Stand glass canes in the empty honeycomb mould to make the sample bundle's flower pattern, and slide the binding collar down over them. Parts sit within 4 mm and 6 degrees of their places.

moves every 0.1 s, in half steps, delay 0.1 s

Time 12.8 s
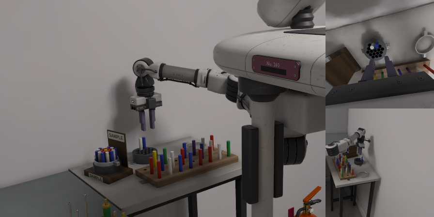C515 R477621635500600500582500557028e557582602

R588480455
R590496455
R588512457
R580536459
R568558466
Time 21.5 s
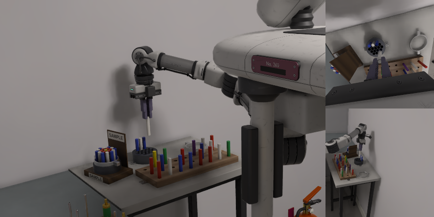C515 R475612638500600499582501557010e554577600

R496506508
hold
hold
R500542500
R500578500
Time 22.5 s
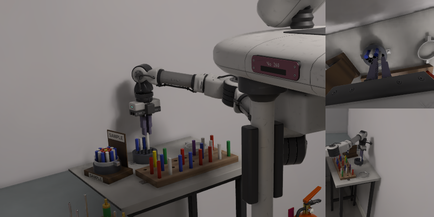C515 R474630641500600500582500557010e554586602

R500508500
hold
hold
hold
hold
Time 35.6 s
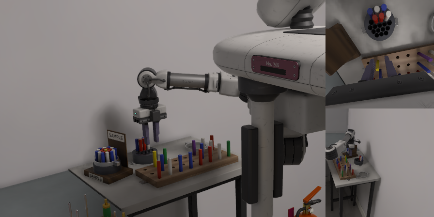C515 R481629611500600501582500557028e570583603

R547512405
R545514407
R539520420e534498496
R532524436
R518516463
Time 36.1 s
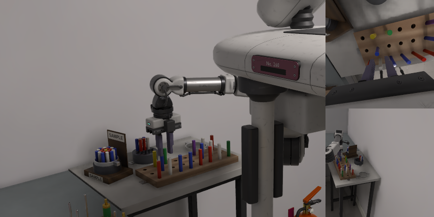C515 R493632587500600501582499557028e582583602

R507506488498500500500
hold
R500500500
hold
hold
hold
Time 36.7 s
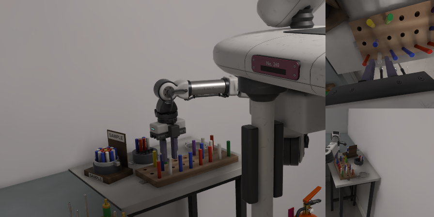C515 R495634583500600500582500557028e584583602

R500500500500500500472
hold
hold
hold
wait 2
R500490500
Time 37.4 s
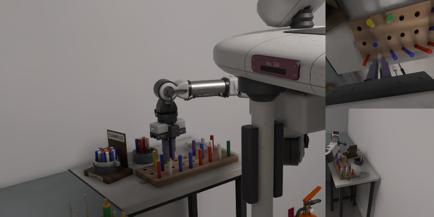C515 R495634583500600500582500557010e584583602

R500452500
R496414504
R485402523
R473412546
R460436570
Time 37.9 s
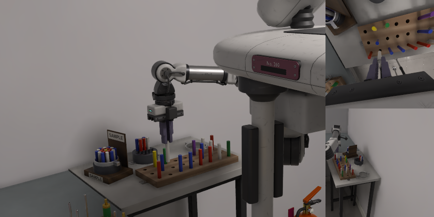C515 R493618586500600500582500557010e582577600

R449460585
R445478593
R444488597
R444498599
R442504598
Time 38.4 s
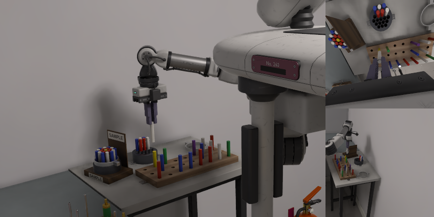C515 R480609608500600499582501557010e569574600

R442510598
R443516593
R453524581
R464528564504500500500
R480520537
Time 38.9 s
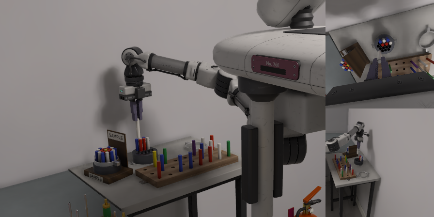C515 R466612631500600499582501557010e548577598

hold
hold
R500508500
R500542500
R500576500
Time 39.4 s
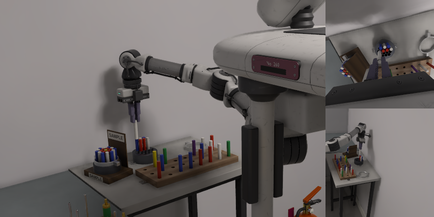C515 R464615634500600500582500557010e544578598

R502574500
R500550500
R500536500
R500532500500500500518
R500522500
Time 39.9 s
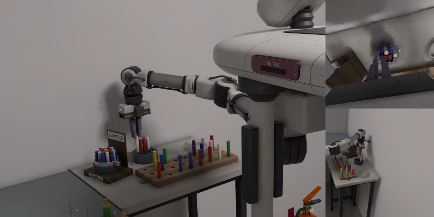C515 R464630634500600500582500557010e547585600

R500508500
hold
hold
hold
hold
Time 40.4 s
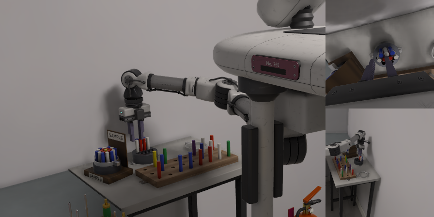C515 R464632634500600500582500557028e548587601

hold
hold
hold
hold
hold
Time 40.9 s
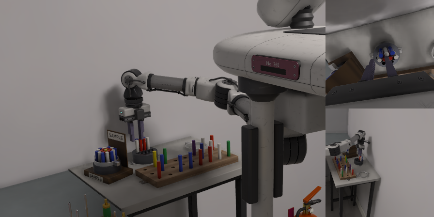C515 R464632634500600500582500557028e547587601

R504500494
R518490467
R536482436
R549484417
R551492411498500500500
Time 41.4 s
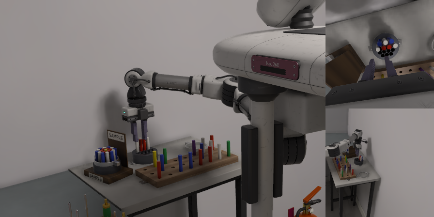C515 R469629625500600501582500557028e554585602

R551500411
R551504411
R551508411
R549512413
R542518423
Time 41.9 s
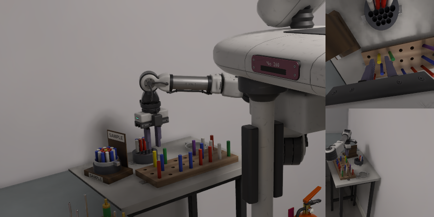C515 R483631603500600501582500557028e571584603

R535522440
R520516467
hold
hold
hold
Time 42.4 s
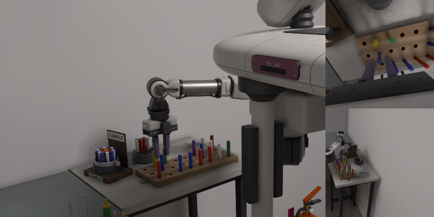C515 R489634593500600500582500557028e578585603

hold
hold
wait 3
R500500498500500500472
hold
R500500500
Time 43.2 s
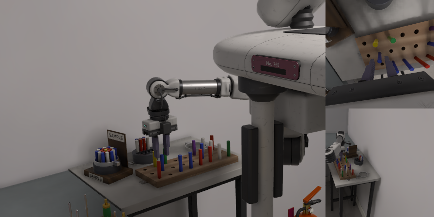C515 R488634592500600500582500557028e578585603

hold
hold
hold
hold
hold
R500476500
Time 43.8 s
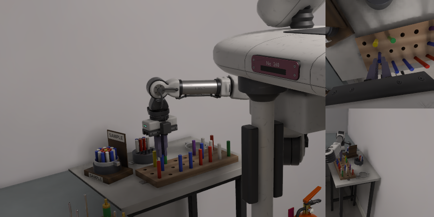C515 R489634592500600500582500557010e578585603

R500434500
R497406512
R492402533
R486422561
R481450585
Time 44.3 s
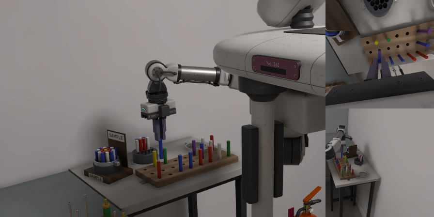C515 R488620594500600500582500557010e576578601

R476474600
R474492606
R474502608
R476510610
R478516601
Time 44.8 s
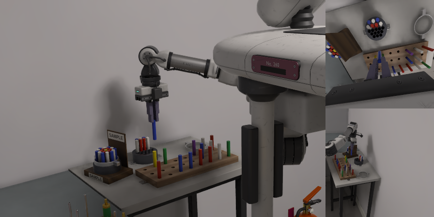C515 R482610620500600499582501557010e567576601

R479520589
R486518563
R494510530
hold
R500500500502500500500
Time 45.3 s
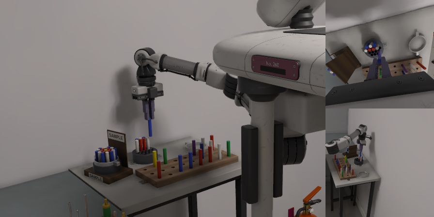C515 R477613639500600499582500557010e556579601

hold
R500522500
R500562500
R500578500
R500562500
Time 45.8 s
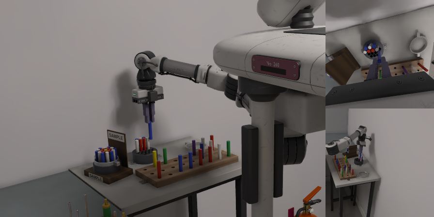C515 R477619639500600500582500557010e557581601

R500540500
R500536500
R500530500500500500518
R500516500
hold
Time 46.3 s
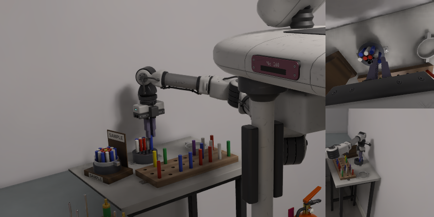C515 R477631639500600500582500557010e559587603

hold
hold
hold
hold
hold
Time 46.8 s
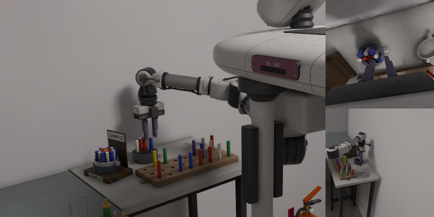C515 R477632639500600500582500557028e559588603

hold
hold
hold
hold
R504496498
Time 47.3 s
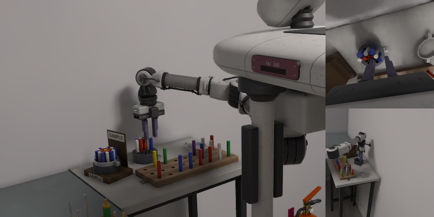C515 R477632639500600500582500557028e559588603

R519472483
R538448466
R557448449
R569466440
R575484438
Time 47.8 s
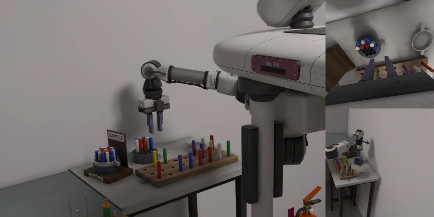C515 R484624633500600501582500557028e568583603

R576492435498500500500
R574500434
R574506432
R574514434
R574520436
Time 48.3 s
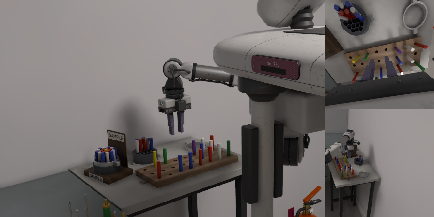C515 R504622616500600501582500557028e592582600

R571532438
R563542444
R544546461
R523540479
R508526492
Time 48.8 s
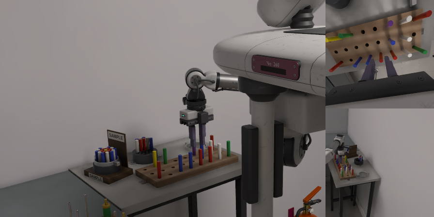C515 R521631602500600501583500556028e610588594

hold
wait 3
R500500500500500500472
hold
hold
hold
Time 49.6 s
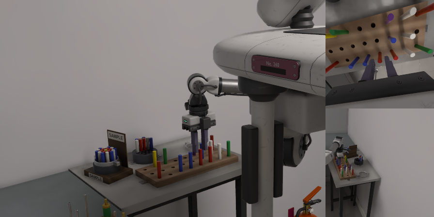C515 R522634601500600500582500557028e611589594

hold
hold
hold
hold
R500476500
R500434500
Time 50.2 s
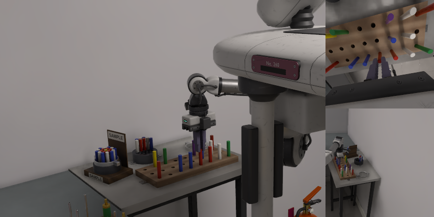C515 R522634601500600500582500557010e611589594

R483414513
R450428537
R423452559
R412472567
R408482569
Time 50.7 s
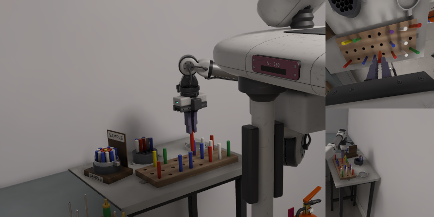C515 R513618607500600500582500557010e600581597

R406486572
R406490574
R406494574
R406496572
R406500572
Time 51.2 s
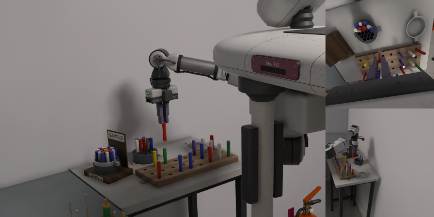C515 R491614624500600499582500557010e573578602

R427502556
R464502530
hold
R500500502502500500500
hold
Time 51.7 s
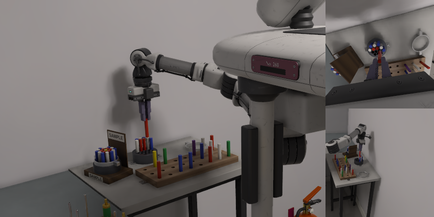C515 R474613636500600500582500557010e554578600

hold
hold
R500542500
R500580500
R502578502
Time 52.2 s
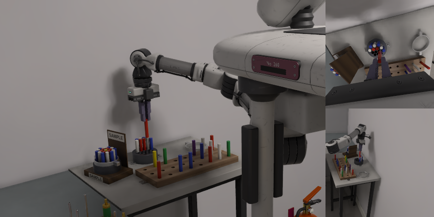C515 R474616636500600500582500557010e554580600

R500548502
R500534498
R500534500500500500518
R500524500
R500508500
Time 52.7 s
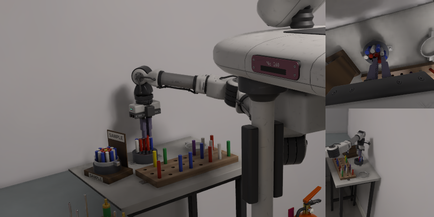C515 R474630636500600500582500557010e557587602

hold
hold
hold
hold
hold
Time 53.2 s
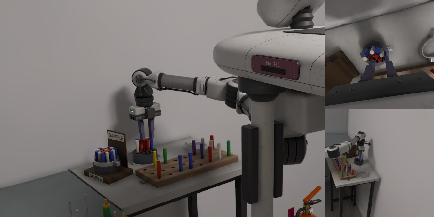C515 R474632637500600500583500557028e557587603

hold
hold
hold
hold
hold
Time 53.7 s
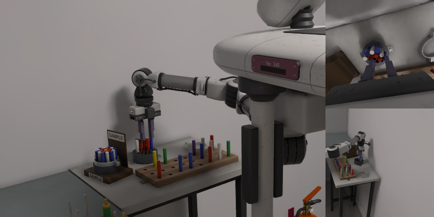C515 R474632637500600500583500556028e557587603

R505472478
R511446453
R516442429
R519462417
R519484411
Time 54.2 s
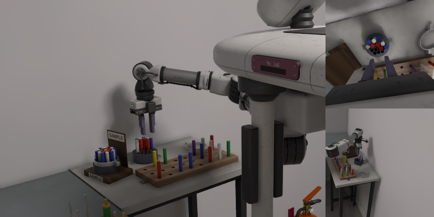C515 R475625630500600501583500556028e561583602

R521502409498500500500
R519524413
R518542423
R511556447
R506558472
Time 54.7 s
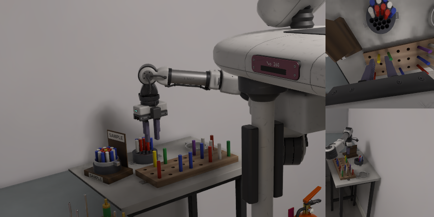C515 R481626606500600501582500557028e570582603

R503538488
hold
R500500500
hold
R500500500500500500472
hold
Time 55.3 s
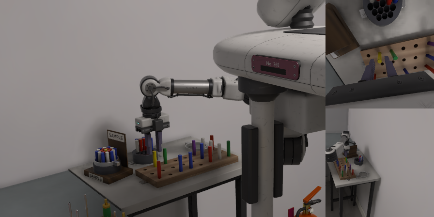C515 R482634602500600500583500557028e572586603

hold
hold
hold
hold
R500494500
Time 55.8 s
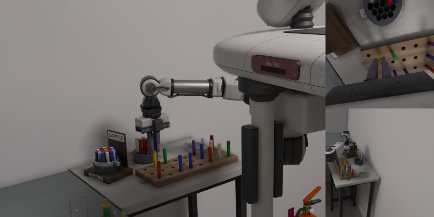C515 R482634602500600500583500557010e572586603

R500456500
R498418506
R490414529
R481436555
R474460576
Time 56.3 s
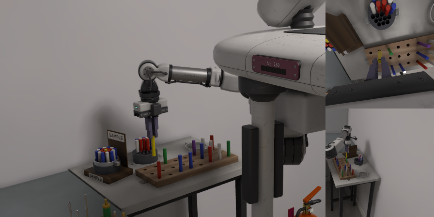C515 R481619606500600500582500557010e570580602

R471474586
R469484590
R471490588
R475496580
R478500567
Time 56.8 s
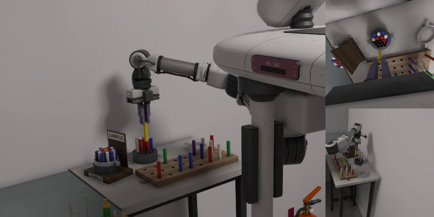C515 R474614625500600499582500557010e558578601

R488502539
R495502514
hold
R500500500
R500508500
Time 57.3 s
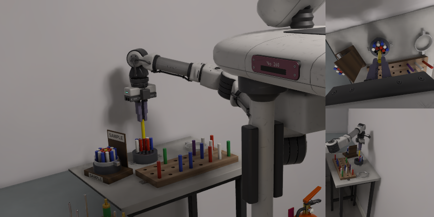C515 R471613634500600500582500557010e551578599

R500542500
R500576500
R500574502
R500548500
R500534498
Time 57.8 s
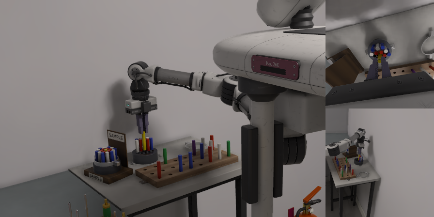C515 R471625635500600500583500556010e553584601

R500534500500500500518
R500526502
hold
hold
hold
